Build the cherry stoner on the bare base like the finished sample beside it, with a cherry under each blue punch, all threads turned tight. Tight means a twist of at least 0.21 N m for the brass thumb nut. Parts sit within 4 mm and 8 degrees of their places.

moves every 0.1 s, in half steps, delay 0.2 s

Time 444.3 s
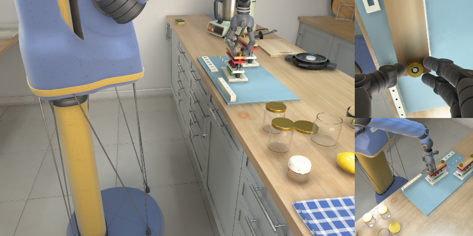C529 R577607616500600500600500498028t500475676i515524678m485525678e568452529

R496496502498498499500
hold
R495498504500500500500t500502500i500497500m500497500
R496498502t500504500i500494500m500494500e510516492
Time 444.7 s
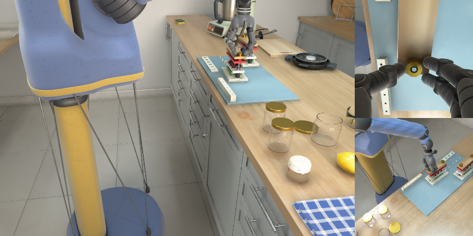C529 R577608615500600500600500510028t500475676i515524678m485524678e569454528

R497498501e515522488
R497498501500502500500t500504501i500494500m500494500e518526488
R496498502500504500500t500499500i500494499m500500499e518526488
R496498502500518500500t500499500i500498500e515522491
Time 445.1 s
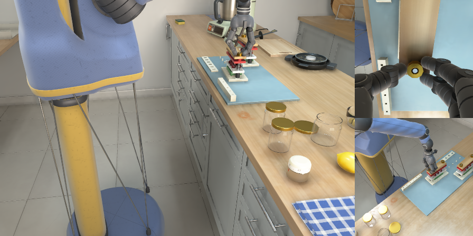C529 R577608616500600500600500510020t500478677i515519678m485520679e571457526

R496498502500536500500t500507497i500495498m500493498
R496498502500560500500t500515495i500490496m500487497
R497498501500584500500t500521491i500484493m500482494
R499496502500596500500i500484493m500483493e518530488
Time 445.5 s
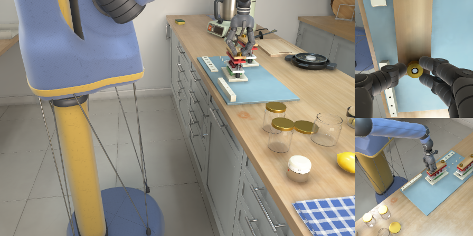C529 R577608616500600500599500489016t500479676i515517678m485519678e573461524

R499498502500596500500t500520491m500483493
R497496501501598498500
R497496501501598498500e514528490
R497496501500596500500
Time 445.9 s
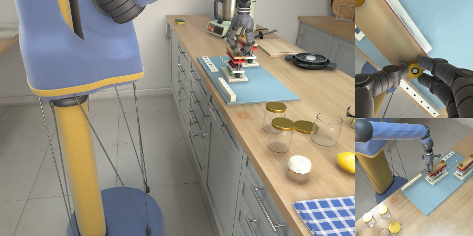C529 R577608616500600500568500427014t500481676i515516677m485517678e577467521

R497496501500596500500e514526490
R498496499500598500500
R498496499500598500500e513526487
R498496499501598498500
